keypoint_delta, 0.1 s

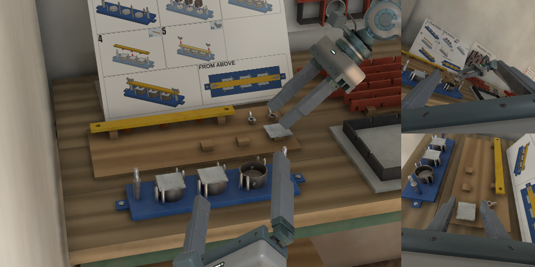R 147 677 1113, -73 66 -18, -25 0 97, 55. L 47 550 716, 11 -14 98, 75 -64 -17, 128. Base. Camera 740, -1 54 84, 100 1 0

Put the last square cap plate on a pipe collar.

R500504500 L500500500 B500500500
